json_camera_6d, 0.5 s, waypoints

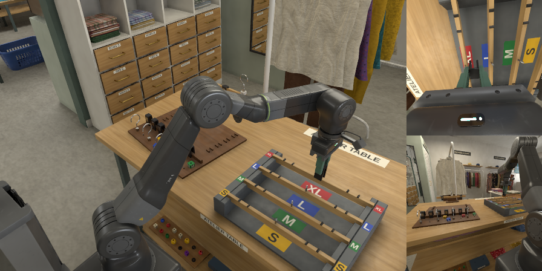R 371 100 986, 4 80 60, -71 44 -55, 21. Base. Camera 834, -5 -80 -59
{"arm": {"position": [0.371, 0.100, 0.986], "rotation": [0.701, 0.405, -0.587, -0.712, 0.441, -0.546], "gripper": 0.021}, "base": [0.000, 0.000, 0.000]}

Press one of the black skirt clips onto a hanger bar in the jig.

{"arm": {"position": [0.465, 0.137, 0.951], "rotation": [0.717, 0.392, -0.576, -0.695, 0.453, -0.558], "gripper": 0.000}, "base": [0.000, 0.000, 0.000]}
